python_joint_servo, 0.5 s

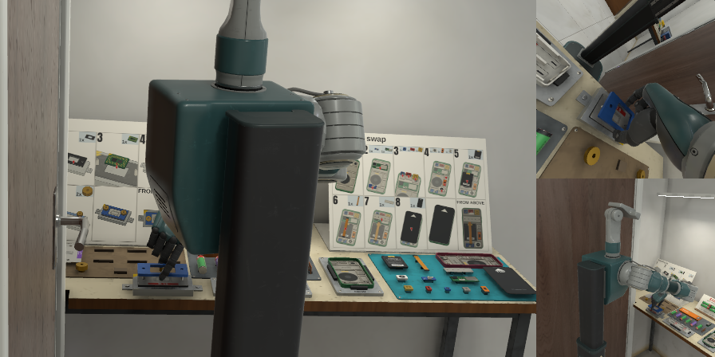R joints 65 27 -86 67 112 -86 -138, 499 -38 45, 8 32 -95, -97 24 0, 34, tips 15 13 125, 15 78 125, 6 45 62, -10 42 56, -22 42 51. Torso joints 777. Base. Camera -1098 444 768, 88 -39 -29, -38 -92 9
arm.servo_j([1.136, 0.467, -1.494, 1.171, 1.955, -1.494, -2.402])
arm.gripper.move(0.034)
arm.move_thumb(0.015, 0.013, 0.125)
arm.move_index(0.015, 0.078, 0.125)
arm.move_middle(0.006, 0.045, 0.062)
arm.move_ring(-0.010, 0.042, 0.056)
arm.move_little(-0.022, 0.042, 0.051)
torso.move(0.777)
base.move(0.000, 0.000, 0.000)

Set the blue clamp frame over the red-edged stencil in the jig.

arm.servo_j([1.126, 0.465, -1.493, 1.156, 1.951, -1.495, -2.418])
arm.gripper.move(0.019)
arm.move_thumb(0.016, 0.031, 0.122)
arm.move_index(0.016, 0.060, 0.122)
arm.move_middle(0.006, 0.045, 0.063)
arm.move_little(-0.021, 0.041, 0.051)
